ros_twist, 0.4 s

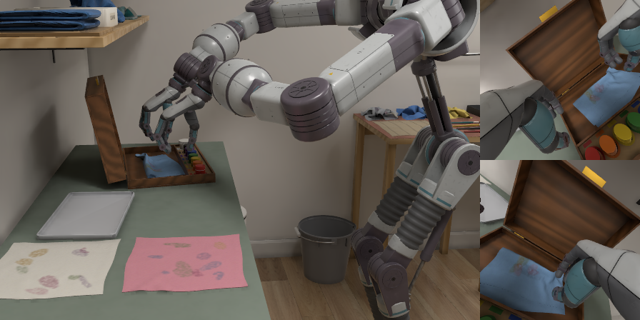R 799 -226 103, -1 0 -100, 100 9 -1, 22, tips 21 37 153, 30 79 155, 6 79 154. L 730 5 123, 0 0 -100, -100 0 0, 44, tips 22 -26 153, 30 -91 154, 6 -91 154. Base. Camera 712 1601 553, -10 -95 -29, -99 11 0

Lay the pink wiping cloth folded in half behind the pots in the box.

right_twist: {linear: {x: -0.019, y: 0.031, z: 0.047}, angular: {x: 0.00, y: 0.01, z: -0.05}}
right_gripper: {position: 0.033}
right_thumb: {thumb_x: -0.001, thumb_y: -0.016, thumb_z: 0.000}
right_index: {index_x: 0.000, index_y: 0.014, index_z: 0.000}
right_middle: {middle_x: 0.000, middle_y: 0.014, middle_z: 0.000}
left_twist: {linear: {x: 0.000, y: 0.000, z: 0.000}, angular: {x: 0.00, y: 0.00, z: 0.00}}
left_gripper: {position: 0.045}
left_thumb: {thumb_x: 0.000, thumb_y: 0.000, thumb_z: 0.000}
left_index: {index_x: 0.000, index_y: 0.000, index_z: 0.000}
left_middle: {middle_x: 0.000, middle_y: 0.000, middle_z: 0.000}
cmd_vel: {linear: {x: 0.000, y: 0.000}, angular: {z: 0.000}}
